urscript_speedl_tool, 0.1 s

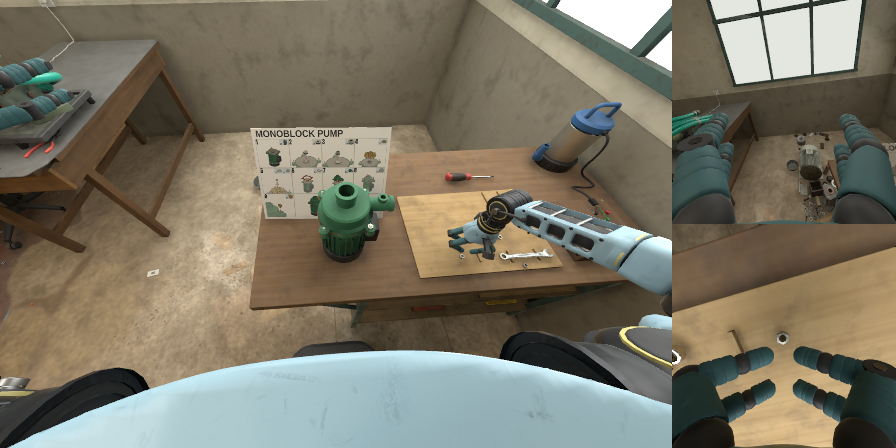R 406 642 317, 0 100 0, -99 0 17, 16, tips 19 -16 109, 19 16 109, -19 16 109, -19 -16 109. L -456 146 321, -12 7 99, 98 14 11, 112, tips 19 66 131, 19 -66 131, -19 -66 131, -19 66 131. Base. Camera 674, 0 84 54, 100 0 0

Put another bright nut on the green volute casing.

speedl(in_tool([0.004, 0.000, 0.055, 0.00, 0.00, 0.00]), a=5) # right
rq_move(218) # right
set_thumb([0.000, 0.000, 0.000]) # right
set_index([0.000, 0.000, 0.000]) # right
set_middle([0.000, 0.000, 0.000]) # right
set_ring([0.000, 0.000, 0.000]) # right
speedl(in_tool([0.000, 0.000, 0.000, 0.00, 0.00, 0.00]), a=5) # left
rq_move(0) # left
set_thumb([0.000, 0.000, 0.000]) # left
set_index([0.000, 0.000, 0.000]) # left
set_middle([0.000, 0.000, 0.000]) # left
set_ring([0.000, 0.000, 0.000]) # left
set_base([0.000, 0.000, 0.00])
